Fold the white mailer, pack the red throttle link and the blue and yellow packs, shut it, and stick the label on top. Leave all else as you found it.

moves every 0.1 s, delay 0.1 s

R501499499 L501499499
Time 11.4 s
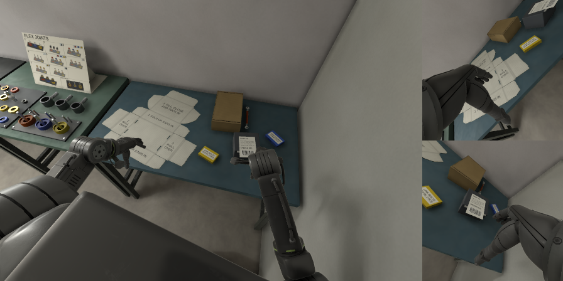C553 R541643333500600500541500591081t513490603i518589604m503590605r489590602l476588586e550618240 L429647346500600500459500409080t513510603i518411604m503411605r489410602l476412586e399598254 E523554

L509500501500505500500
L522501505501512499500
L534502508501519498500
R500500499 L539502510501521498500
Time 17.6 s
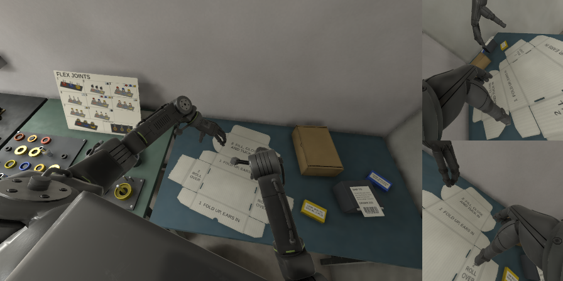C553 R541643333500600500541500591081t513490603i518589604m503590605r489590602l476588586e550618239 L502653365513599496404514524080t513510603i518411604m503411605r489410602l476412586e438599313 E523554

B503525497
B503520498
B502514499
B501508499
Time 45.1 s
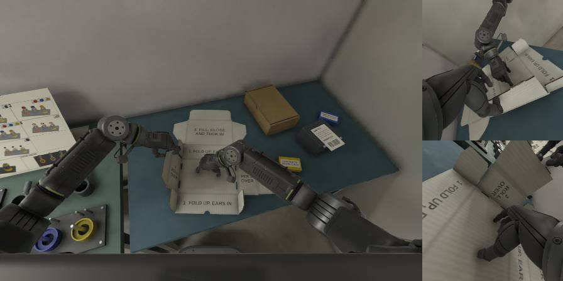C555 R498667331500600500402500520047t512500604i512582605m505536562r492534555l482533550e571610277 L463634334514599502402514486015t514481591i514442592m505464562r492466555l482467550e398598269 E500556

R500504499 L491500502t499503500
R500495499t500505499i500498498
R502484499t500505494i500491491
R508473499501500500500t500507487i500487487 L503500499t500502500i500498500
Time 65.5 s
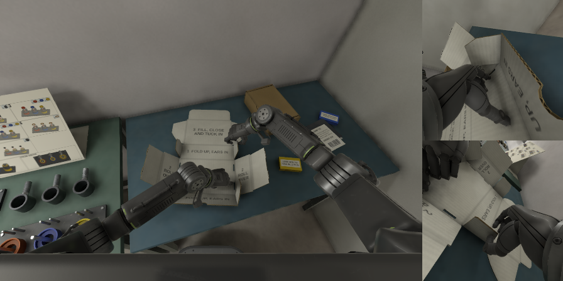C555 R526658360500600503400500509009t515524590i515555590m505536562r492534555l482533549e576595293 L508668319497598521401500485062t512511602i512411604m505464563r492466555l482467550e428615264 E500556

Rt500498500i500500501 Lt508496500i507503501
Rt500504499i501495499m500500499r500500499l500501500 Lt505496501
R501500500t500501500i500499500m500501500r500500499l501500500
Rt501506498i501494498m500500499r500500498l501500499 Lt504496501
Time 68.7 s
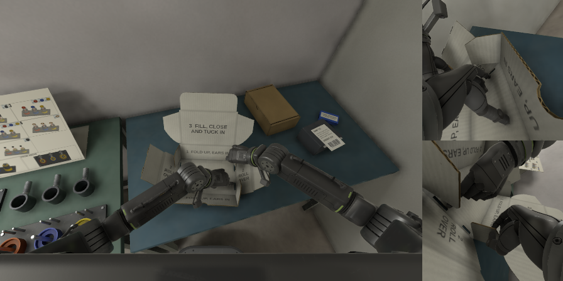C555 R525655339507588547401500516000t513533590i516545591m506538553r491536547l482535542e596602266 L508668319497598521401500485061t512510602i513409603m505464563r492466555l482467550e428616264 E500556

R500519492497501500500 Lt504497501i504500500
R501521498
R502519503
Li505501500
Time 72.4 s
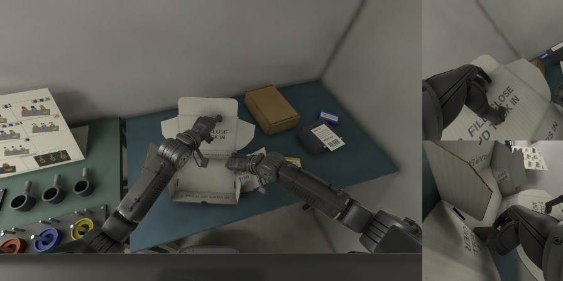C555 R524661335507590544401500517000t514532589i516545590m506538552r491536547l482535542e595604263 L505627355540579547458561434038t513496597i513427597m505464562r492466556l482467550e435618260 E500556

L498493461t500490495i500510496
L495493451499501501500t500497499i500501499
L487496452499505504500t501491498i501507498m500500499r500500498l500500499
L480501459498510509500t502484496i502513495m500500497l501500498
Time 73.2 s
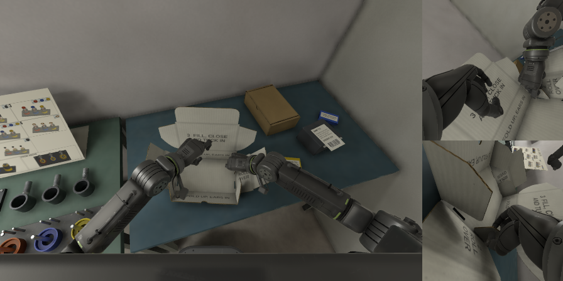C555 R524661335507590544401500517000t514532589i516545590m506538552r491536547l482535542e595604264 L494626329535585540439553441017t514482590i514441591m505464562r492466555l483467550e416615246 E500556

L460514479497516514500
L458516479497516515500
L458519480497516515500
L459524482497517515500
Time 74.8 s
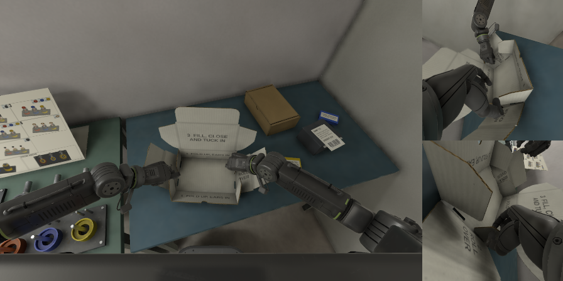C555 R525661335507590544401500517000t514532589i516544590m506538552r491536547l482535542e595604264 L465644315514596525406521472019t514483590i514438591m505464562r492466555l482467550e382583256 E500556

hold
hold
L503511503t500497500i500502500
L505522506500501500500t500499500i500501500
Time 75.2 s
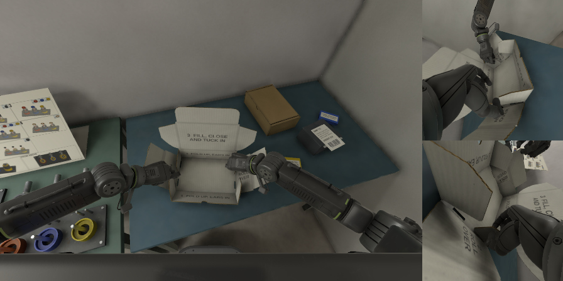C555 R525661335507590544401500517000t514532589i516544590m506538552r491536547l482535542e595604264 L465644315514596525406521472019t514483590i514438591m505464562r492466555l482467550e382583256 E500556

L505526506t501494498i501506498m500500498r500500499l500500499
L504521503t500499500i500501500m500499500r500500501l500500501
L502512501t501495499i501506499m500500499r500500499l500500499
Lt500502501i500499501m500500501r500500501l500500501
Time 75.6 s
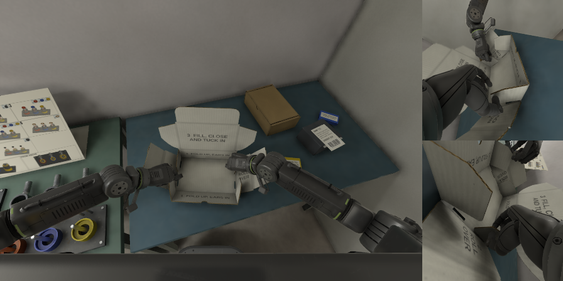C555 R525661335507590544401500517000t514532589i516544590m506538552r491536547l482535542e595604263 L466652316514596524406521473013t514479589i514442590m505463561r492466555l482467550e385587257 E500556

Lt500502501
Lt500500501i500500501
Lt500499500i500502500r500500499l501500500
Lt501494498i501507498m500500498r500500498l500500498
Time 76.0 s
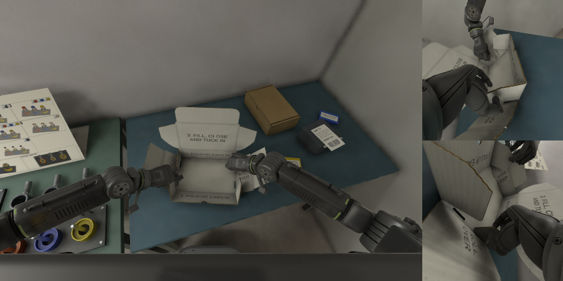C555 R525661335507590544401500517000t514532589i516544590m506538552r491536547l482535542e595604264 L466653316514596525406521473014t514479591i514442591m505464562r492466556l482467550e385588258 E500556

Lt500498499i500502499m501500500r500500499l500500499
Lt500499501i500501501m500500501r500500501
Lt500501501i500500501m500500501r500500501
Lt500495498i501506498m500500499r500500499l500500499
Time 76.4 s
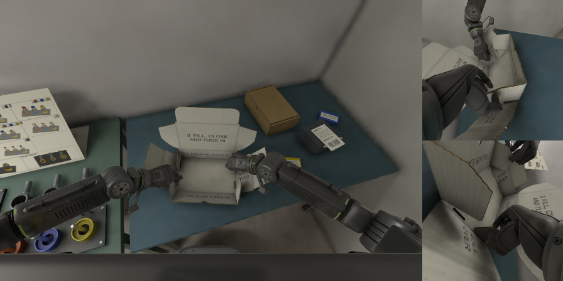C555 R525661335507590544401500517000t514532589i516544590m506538552r491536547l482535542e595604264 L466653316514596525406521473008t514476590i515446591m505464562r492466555l482467549e385588258 E500556

Lt500499500i500501500m500499500r499500500l500500501
Lt501495498i501504498m500500499r500500499l501500500
Lt500500501i500500501m500500501r500500501l501500501
Lt500499500i500502500
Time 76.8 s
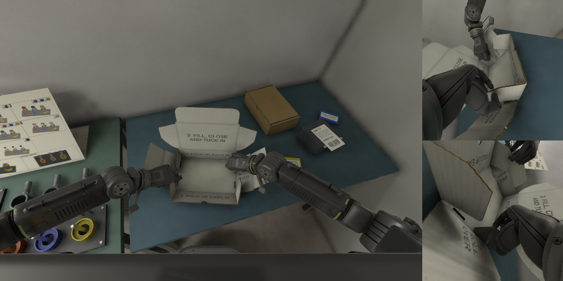C555 R525661335507590544401500517000t514532589i516544590m506538552r491536547l482535542e595604264 L466653316514596525406521473003t515472589i516450590m505463561r492466555l482467549e385588258 E500556

Lt501493498i501507498m500500498r500500498l500500499
Lt500497501i500502501m500500501r500499500l500500501
Lt500501501i500499501m500500501r500500501l500500501
Lt500497499i500502499m499500500r500499500l500500499
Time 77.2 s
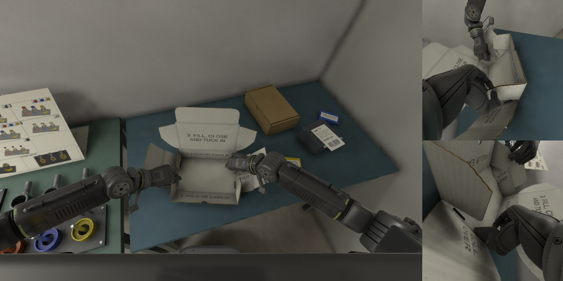C555 R525661335507590544401500517000t514532589i516544590m506538552r491536547l482535542e595604264 L466653316514596525406521473000t515469590i516453590m505464562r492466555l482467550e385588257 E500556

Lt501490495i502510495m500500497r500500497
Lt501487493i502512493l501500498
Lt501489494i501510495m500500497l501500498
Lt502487493i501511493m500500497r500500498
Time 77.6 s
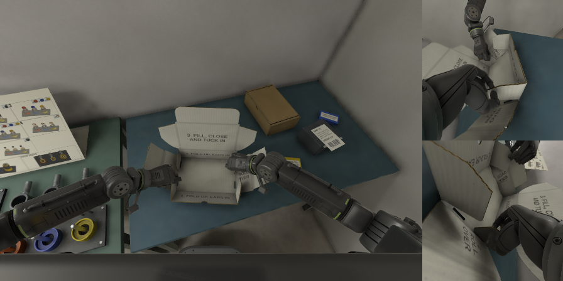C555 R525661335507590544401500517000t514532589i516544590m506538552r491536547l482535542e595604264 L466653316514596525406521473000t515468589i517455590m505464559r492466553l482467548e385588257 E500556

L502500502t503484490i502514490r500500498l500500498
L502501503499500500500t503483489m500500497r500500498l500500498
L503502508496500499500t504482489i503516489r500500498
L504503514493499498500m500500498r500500498l500499498
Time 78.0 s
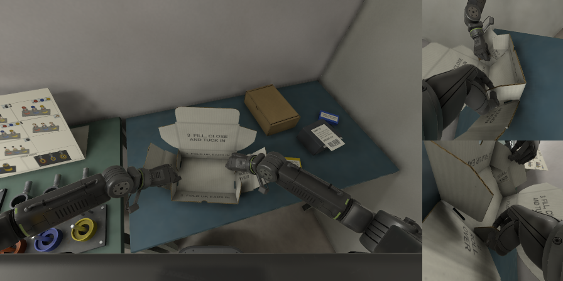C555 R525661335507590544401500517000t514532589i516544590m506538552r491536547l482535542e595604264 L466653317514596524406520473000t513468590i516455591m505463556r492466550l482467546e386588258 E500556

L504507521489499497500m500500498r500500498
L503510525487499496500m500499498r500499498
L502513525487500495500i504516487l500499499
L502514522488500495500
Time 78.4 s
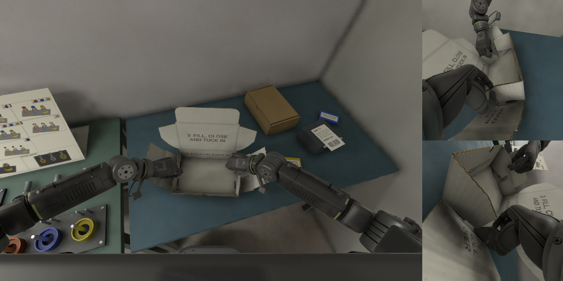C555 R525661335507590544401500517000t514532589i516544590m506538552r491536547l482535542e595604264 L467655324518598511407520470000t512467589i516455592m505463553r492466548l482466544e389590264 E500556

L502514518489500496500
L502514515491499497500i504517486r499499499l500499499
L501515510
L501516505498499499500
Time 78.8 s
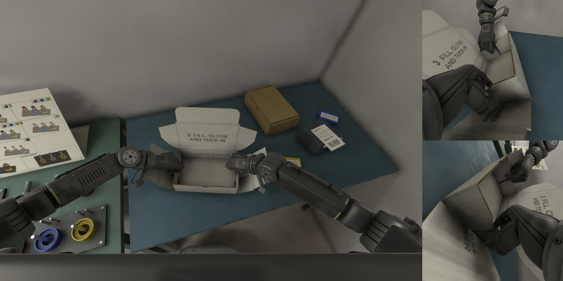C555 R525661335507590544401500517000t514532589i516544591m506538551r491536547l482535542e595604264 L468660329523597498408521468000t512467589i516455592m505463553r491465547l482465543e395593270 E500556

R501503500 L501513501
R501498500t503514493i503488492 L500512500t506484491i504516488r500499500
R501498501t501505497i501495497
Rt500499499i500500499m500500499
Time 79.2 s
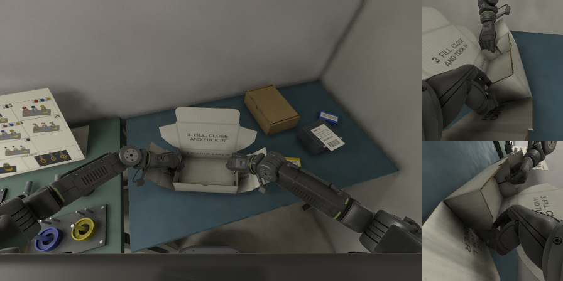C555 R525661335508590543401500517000t514533590i516545592m506538552r491536547l482535542e595604264 L468661330524597498408522468000t511467588i516455591m505463553r491464547l482465543e397595271 E500556

Rt500498499i500501499
Rt500498500
hold
Rt500498500i500503500m500500501
R500500501t500498500 L499511499497500501500
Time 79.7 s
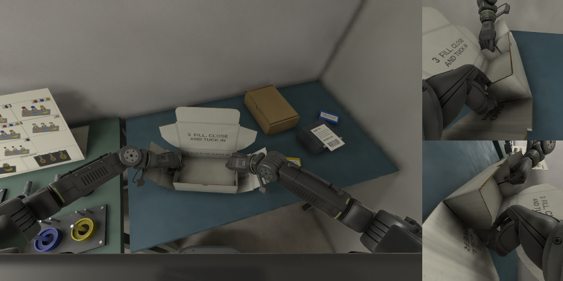C555 R525660335508590543401500517000t514531589i516546591m506538551r491536547l482535542e595603264 L468661330524597499408522468000t510467588i516455591m505463553r491464547l482465543e396595271 E500556

Ri499504500m500500502r500500501l500500501
Rt500499501m500499505r500499503l500499503
Rt501498501i499503500r500498506l501498505
Rt501495501i499505501m500500505r500500504l500499503
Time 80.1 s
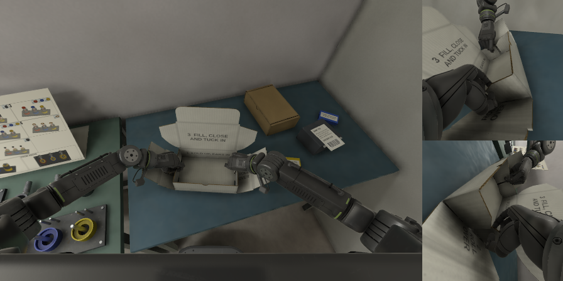C555 R525660335508590543401500517003t513529590i515550591m506537555r491535549l481535544e595603264 L468661330523597499408522468000t510467588i516455591m505463553r491464547l482465543e396595271 E500556

Rm500500503r500500502l501498503
Rm500500503r500500502l501499502
Rt500497500i500503500m499500504l501499502
R499499502t499492501i499507499m499500505r500500502
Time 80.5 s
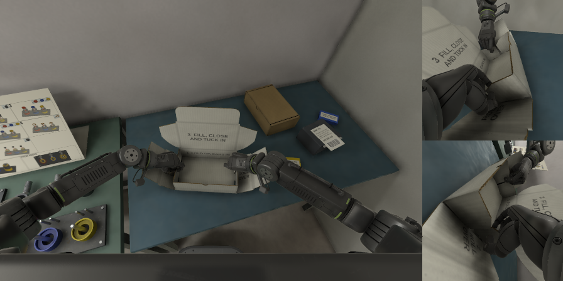C555 R525660335508590543401500517009t514524590i514555592m506537558r491534553l482533548e595603264 L468661330523597499408522468000t510467588i516455591m505463553r491464547l482465543e396595271 E500556

R499495502t499488501i499512500m500500505l500500501
R500483502t498485504i498516504m500501506r500500501
R500470501499500501500t499485509i499517511m500501505
R503459499495501505500t500485511i500517512m500500501
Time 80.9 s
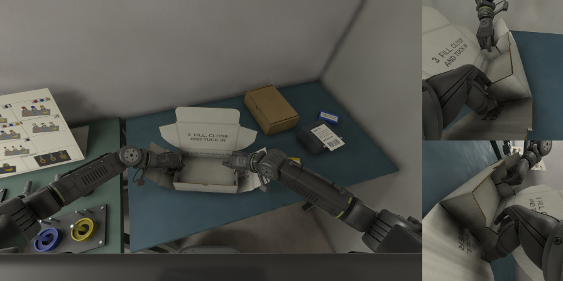C555 R525656335508590543401500517031t513510594i513570595m505537564r491534555l482532550e596603264 L468661330523597499408522468000t510467588i516455591m505463553r491464547l482465543e396595271 E500556

R506455497490502511500t502483508i500514507m500499498
R513455494486502514500t501489503i501508501
R518458491485502516500t499494500m500500498
R525462487485502516500t498497500
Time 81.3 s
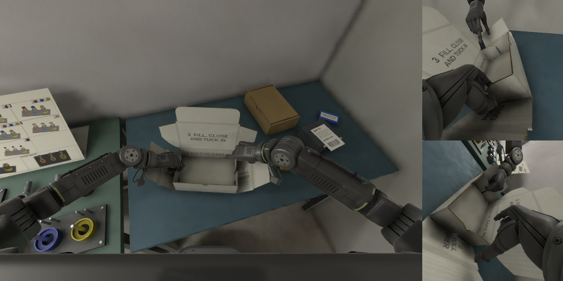C555 R527640333497594533403490520058t514492604i513588604m505536563r491534555l482532550e603596265 L468661330523597499408522468000t510467588i516455591m505463553r491464547l482465543e396595271 E500556

R531468485484502517500t499498500i500501500
R537477485484502517500
R539486488485502516500
R528494493490502511500
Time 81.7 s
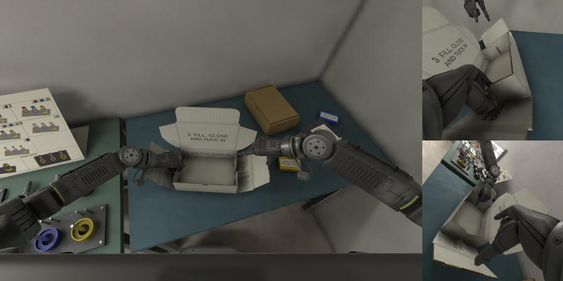C555 R538630327477596515407474526061t513490603i513589604m505537562r491534555l482532550e614585260 L468661330523597499408522468000t510467588i516455591m505463553r491464547l482465543e396595271 E500556

R514498498
hold
hold
hold
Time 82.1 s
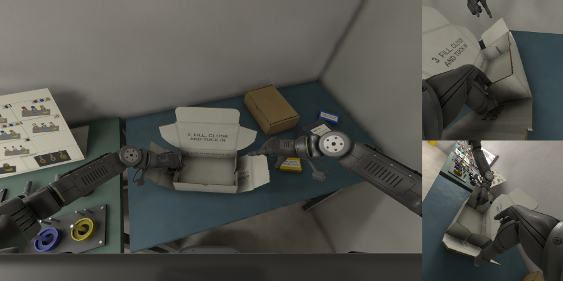C555 R543628325470595510409469529061t513490603i513589604m505537562r491534555l482532550e617581256 L468661330523597499408522468000t510467588i516455591m505463553r491464547l482465543e396595271 E500556

hold
hold
R499501501
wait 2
Rm500500501
Ri501500500m500501510r500499504l500500501
Ri503500500m499508526r500500521l501497510
Ri504500500m498531538r498522542l499509533
Rm499549530r498551541l495536539
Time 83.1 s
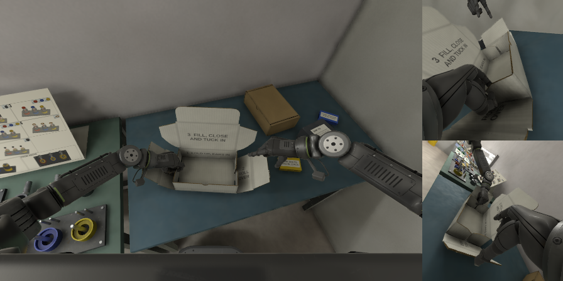C555 R543629325471595510409469529060t513490603i514587605m505538575r492532562l482531553e617581256 L468661330523597499408522468000t510467588i516455591m505463553r491464547l482465543e396595271 E500556

Ri502503499m500543514r498551523l494554523
Rm500521502r500529504l495542504
Rm500508500r500513498l499522494
Rm500503500r500507499l500509496
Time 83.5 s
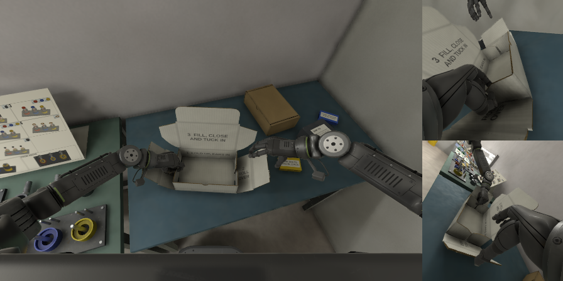C555 R543629325471595510409469529081t513489603i517586605m504586605r489583603l477579590e617581256 L468661330523597499408522468000t510467588i516455591m505463553r491464547l482465543e396595271 E500556

hold
hold
R520503500500500503500t500509501i500496500m500495499r500494500l500495503
R541507498501501506500i500496500m500490500r500489500l500492504
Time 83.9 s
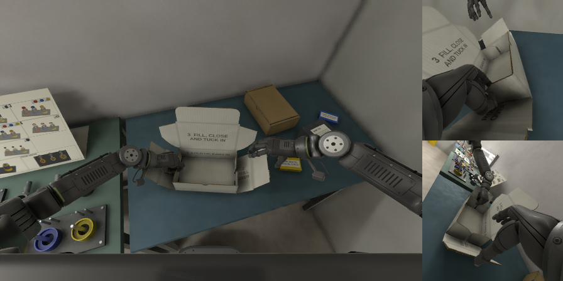C555 R543629325471595510409469529081t513489603i518587605m503589605r489590602l477588586e617581256 L468661330523597499408522468000t510467588i516455591m505463553r491464547l482465543e396595271 E500556

R555514496502501508500t500507501i500498500m500495500r500494500
R555521495503501509500t500501500i500502499m500497500r500498500l500499501
R545533496503500509500i500503498
R531543497502500508500i500504498
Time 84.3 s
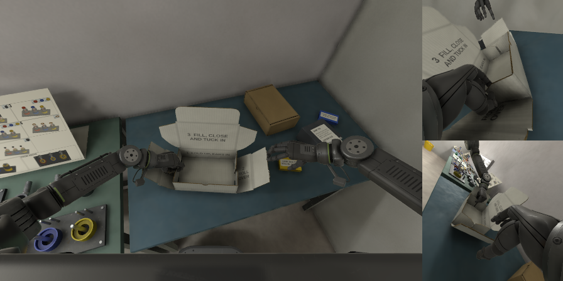C555 R559632323462592512413460529070t513498605i517579607m504582605r489582602l476581589e620579249 L468661330523597499408522468000t510467588i516455591m505463553r491464547l482465543e396595271 E500556

R506547499501500506500t500505501i500505499m500499500
R485543501t499500500i500506498
R476527502t500499500i500502499
R477509502i500500499
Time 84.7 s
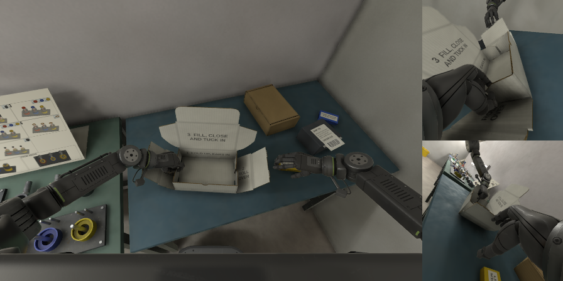C555 R565647322454588514417452528069t513500605i517582606m504580605r489582602l477581590e613590247 L468661330523597499408522468000t510467588i516455591m505463553r491464546l482465543e396595271 E500556

R474489502i500501499e503496503
R467477503500501499500i501503498m500501500
R457473504499501497500
R450475504499500496500t500502500i500507498m499500500
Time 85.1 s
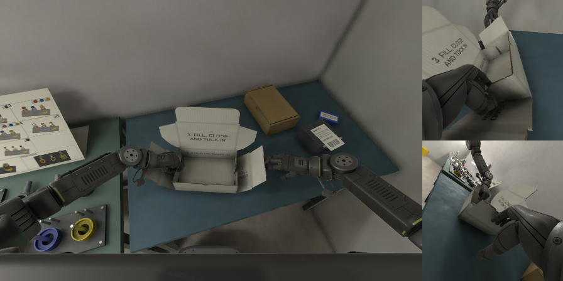C555 R555646323455588514416453528069t513498605i517579607m504580605r489582602l477581590e613590248 L468661330523597499408522468000t510467588i516455591m505463553r491464546l482465543e396595271 E500556

R444482504498500495500t500509501i500503499m500498500
R442492504499500495500t500517501i500498500m500496500
R444508505501498495500t501517500i500496501m500495500
R450523505504496495500t500491499i501504497m500503500e475521523
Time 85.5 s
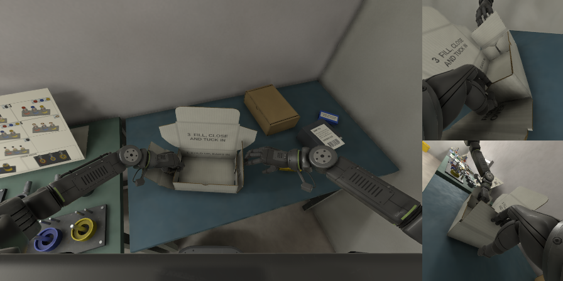C555 R537640324461591513414459529059t513506606i517578607m503579605r489582602l477581590e612590255 L468661330523597499408522468000t510467588i516455591m505463553r491464547l482465543e396595271 E500556

R464532505508493494500
R478533505512491493500t499489499i501507495m500501500r500497500l500499500
R488528505513491492500t500497499
R493521504513492492500t500501499i500498499m500497500r500498500l500498501
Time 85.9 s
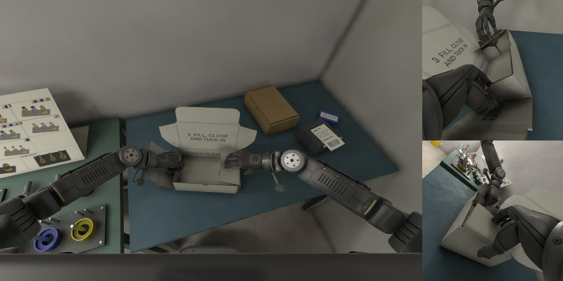C555 R523649326466592518409463519068t513500605i518580604m503581605r489581602l477580590e603597261 L468661330523597499408522468000t510467588i516455591m505463553r491464547l482465543e396595271 E500556

R495515504510494492500t500502500i500494502r500497500
R497512503508495493500t500510500i500488502m500496500r500495500l500498501
R498511503507496493500t500508501i500490502r500491500l500494501
R499510502506496494500t500507500i500491501m500497500r500492500l500493501
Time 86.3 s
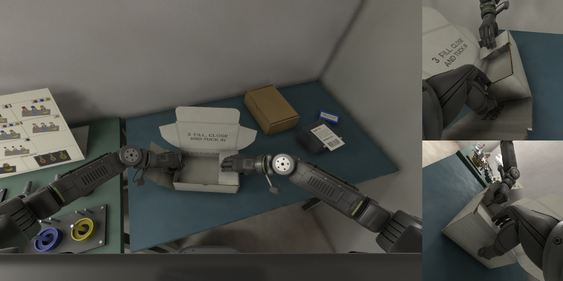C555 R521655328473592528405470506061t513504605i518576605m503577605r489577602l477577591e600600263 L468661331523597499408522468000t510467588i516455591m505463553r491464547l482465543e396595271 E500556

R500510502505497495500t500505500i499492500m500496500r500493500l500494500
R501509502504498495500t500504500i500493500
R501509502503498495500t500505500i500493500m500496500r500496500l500496500
R500508502502498496500t500505499i500494500m500496500r500496500l500496500
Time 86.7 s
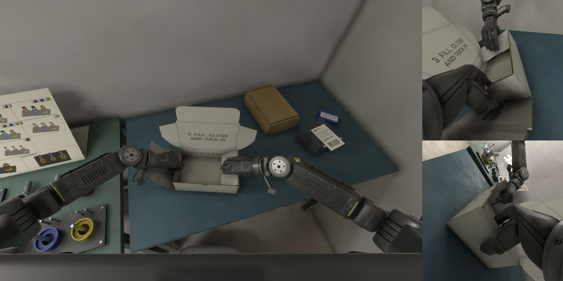C555 R521658328478592533403476500047t513511605i518569605m503573605r489567602l477568592e599600264 L468661331523597498408522468000t510467588i516455591m505463553r491464547l482465543e396595271 E500556

R501507501500498496500t501506499i500495500m500496500r500496500l500496500
R501507501500499496500t501507499i500495500m500496500r500496500l500496500
R501507501500499496500t501508499i500494500m500496500r500496500
R501507501499499496500t501509499i500493499m500496500r500496500l500497500
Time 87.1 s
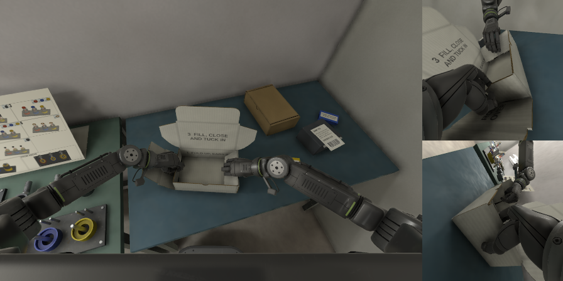C555 R522660328481592535402481498039t512515604i518564605m503568605r489563602l477564592e599600264 L468661330523597498408522468000t510467588i516455591m505463553r491464546l482465543e396595271 E500556

R502508501499500496500t502510499i500493499m500496500r500497500l500497500
R502509501498501496500t502512498i500493499m500496499r500497500l500497500
R502510500498502497500t502512498i500493499m500496499r500497500l500497500
R501510499498503498500t502512498i500493499m500496500r500497500l500497500
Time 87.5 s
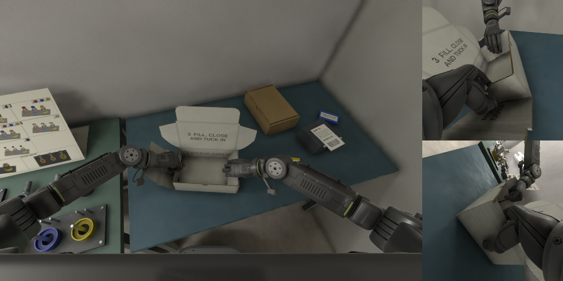C555 R522662328486593534401486497028t512520604i518558605m503563605r489558602l477560592e598600265 L468661330523597498408522468000t510467588i516455591m505463553r491464546l482465543e396595271 E500556

R501509499t502512498i500493499m500496500
R501506500499501501500t503513497i500493499m500496500r500497500l500497500
R501505500499499503500t504514496i500491498m500496499r500497500l500497500
R501505500499498505500t504515496i500490498m500496500r500497500l500497500
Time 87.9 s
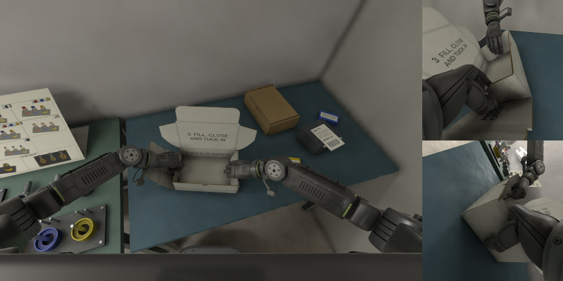C555 R523664328488593533401487500019t511524603i517555605m503558604r489555602l477557592e598601265 L468661331523597498408522468000t510467588i516455591m505463553r491464547l482465543e396595271 E500556

R501504500499498505500t504516495i500489497m500497499r500498500
R500504501499498505500t504517495i499488497m500497500r500498500l500498500
R500504501t505518494i499487496m500497499r500497500l500498500
Rt505519494i500486496r501495498
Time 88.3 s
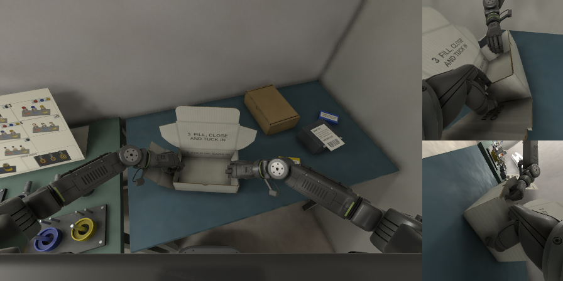C555 R524664328482593533402482498015t511526603i517554605m503554604r489553603l477553592e598601264 L468661331523597498408522468000t510467588i516455591m505463553r491464547l482465543e396595271 E500556

Rt505520493m500497499r501495498
R499504500
Rt506522492i499486495
hold
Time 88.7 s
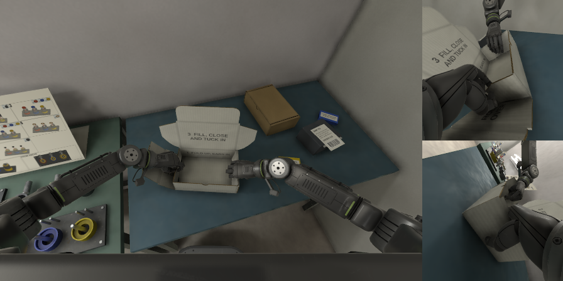C555 R524664328481593533402481497013t511527603i518553605m503553604r490551602l477552592e598601264 L468661331523597498408522468000t510467588i516455591m505463553r491464547l482465543e396595272 E500556

Rt506524491i499485494m500497499
Rt506524490i499484494
Rt507525489i499484493m500496498
R498504500500500501500
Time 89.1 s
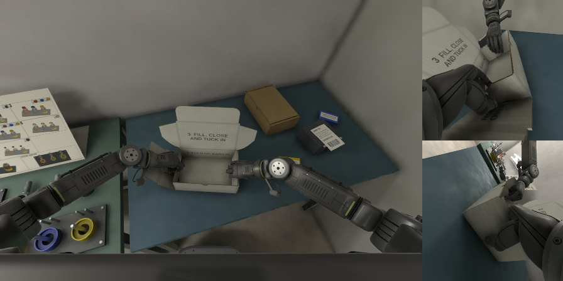C555 R524664328481593533402481498012t511527603i518552605m503552604r490551602l477552592e598601264 L468661331523597498408522468000t510467588i516455591m505463553r491464547l482465543e396595272 E500556

R498504499504500500500
R497504498508500499500
R497505497511501498500
R497505496512501497500
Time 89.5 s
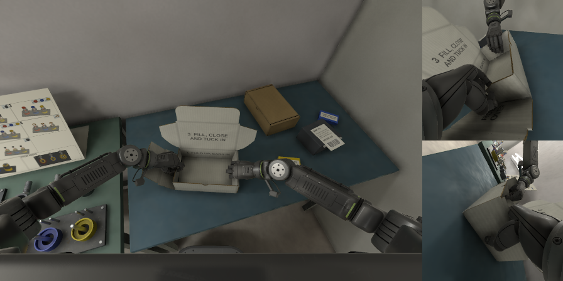C555 R524664328483591537402482497011t512527603i519551605m503552603r490550602l477552592e599601263 L468661330523597498408522468000t510467588i516455591m505463553r491464547l482465543e396595271 E500556

R497505496513501497500t504526487i498485494r500496499
R496506495513501498500
R497506496510500499500
R497506496507499500500r500499499
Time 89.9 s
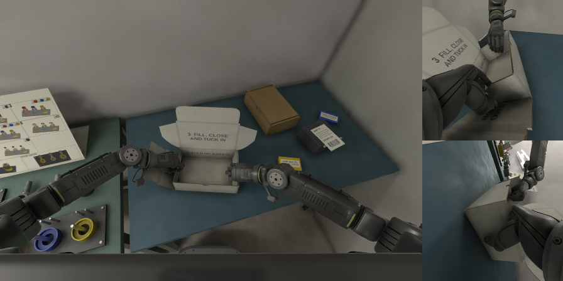C555 R524664328488586549401488498011t513526603i518550604m503550603r490548602l477552592e599602259 L468661330523597498408522468000t510467588i516455591m505463553r491464547l482465543e396595271 E500556

Rr500501500
R498507497504499501500t503527488r500501500
R498507497503499501500t503526488i500489495m501500500r500499500
R498507497502499501500t502519493i500492496
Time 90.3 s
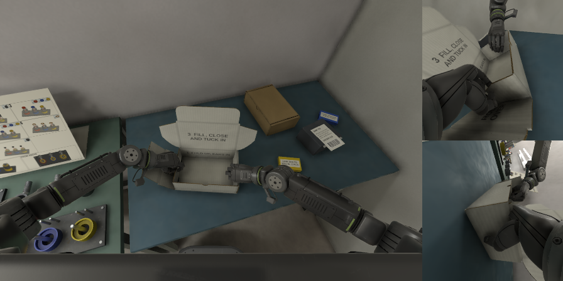C555 R524664328489586551401489498010t513526603i517548604m503549602r490548601l477552592e599603258 L468661330523597498408522468000t510467588i516455591m505463553r491464546l482465542e396595271 E500556

R498507497501499501500t501507498i500497499m499500500r500499500
R498508497501499501500t500499500i499500500m499500500r500501500
R499508498501499501500i499501500m499501500r500502500l500502500
R499509498501499501500t501500500i500501500m500502500r500503500
